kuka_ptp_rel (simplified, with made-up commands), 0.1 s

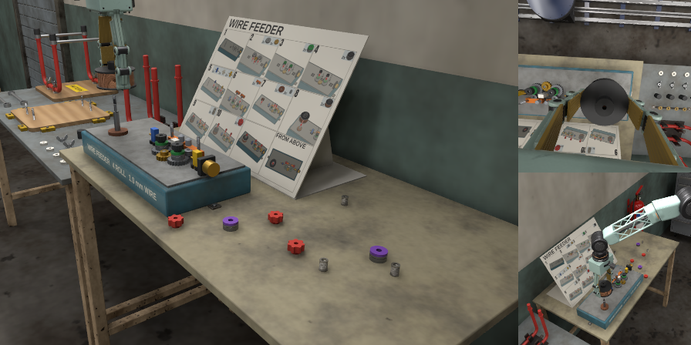R joints -37 51 67 0 63 42, 799 586 1045, -1 -1 -100, 8 100 -1, 98. Torso joints 157. Base. Camera 309 -644 1308, 57 73 -38, 79 -61 1

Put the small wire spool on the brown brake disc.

PTP_REL {A1 -0.20, A2 0.22, A3 -0.08, A4 -0.01, A5 -0.14, A6 0.20}
GRIP(87.9)
